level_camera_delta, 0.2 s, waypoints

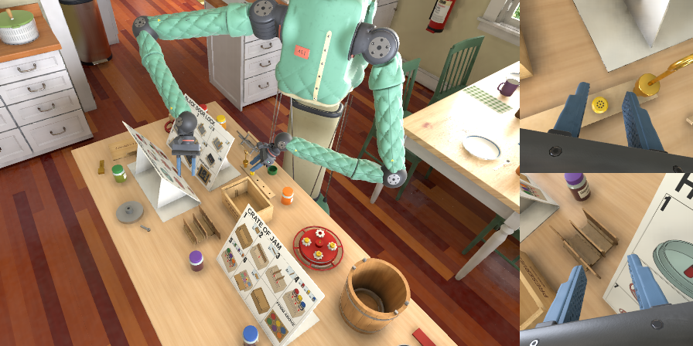R -254 1055 976, 2 74 -67, -100 0 -2, 46. L 24 1207 1177, -65 76 -4, -6 1 100, 37. Base. Camera 2053, 4 73 68, 100 -5 0

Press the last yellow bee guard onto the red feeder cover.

R500500500 L499516498501500500500 B500500500
